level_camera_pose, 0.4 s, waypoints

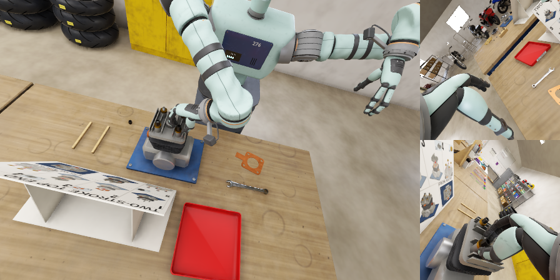R -1 437 357, -16 98 9, -86 -18 48, 22, tips 13 22 104, 20 56 105, 5 57 105. L 502 269 408, 0 100 0, 15 0 99, 81, tips 13 10 103, 18 -89 104, 3 -90 105. Base. Camera 665, 17 79 59, 98 -20 0
R500609339484598509414482548022t500500500i500500500m500500500 L626567352500600500515500599081t500500500i500500500m500500500 B500500500

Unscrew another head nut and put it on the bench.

R500609339497599512483488598021 L625567352
